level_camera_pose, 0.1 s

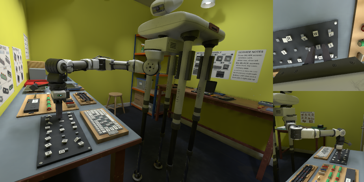R -346 258 549, 0 100 0, -63 0 78, 24. Base. Camera 284, 2 21 98, 100 -8 0
R414564387500600500437500578024 B500500500

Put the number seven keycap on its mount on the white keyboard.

R414566387500600500437500578024
